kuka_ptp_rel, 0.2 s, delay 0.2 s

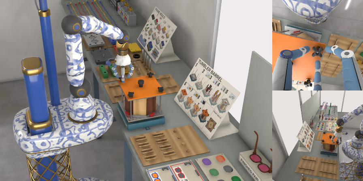R joints 6 -8 28 129 4 58 -54, 322 120 221, 0 0 -100, 29 96 0, 50, tips 0 -33 146, 28 17 146, -29 17 146. Torso joints 540. Base. Camera -224 -1748 1349, 27 80 -53, 95 -32 0

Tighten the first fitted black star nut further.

PTP_REL {A1 0.23, A2 -0.06, A3 0.03, A4 0.07, A5 0.03, A6 -0.02, A7 2.00}
GRIP(43.5)
SET_thumb({thumb_x 0.0, thumb_y 5.0, thumb_z 0.0})
SET_index({index_x -3.4, index_y -1.8, index_z 0.0})
SET_middle({middle_x 3.9, middle_y -1.9, middle_z -0.1})
